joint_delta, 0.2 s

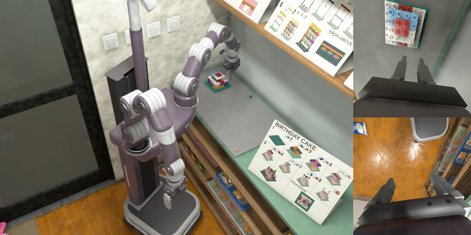R joints 14 8 34 120 0 19 -14, 325 -253 966, 0 0 -100, 0 100 0, 94. L joints 90 45 16 77 0 41 -114, 58 664 934, 0 0 -100, 41 91 0, 30. Torso joints 756. Base. Camera 821 -866 2231, -44 56 -70, 80 60 -2

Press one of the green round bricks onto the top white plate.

R501501500500501500498500 L431527502479501492567500 B500500500
